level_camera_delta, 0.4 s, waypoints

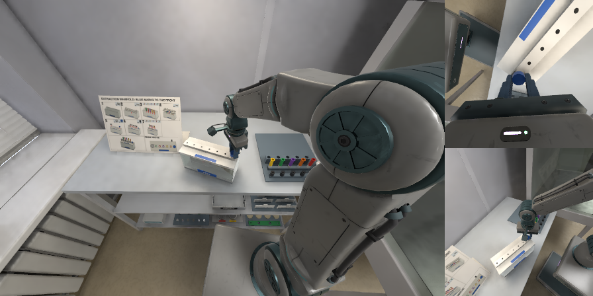R 48 469 402, 1 100 1, -39 0 92, 26. Base. Camera 641, 0 74 68, 100 0 0

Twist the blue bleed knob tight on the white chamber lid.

R499500498500598500474 B500500500
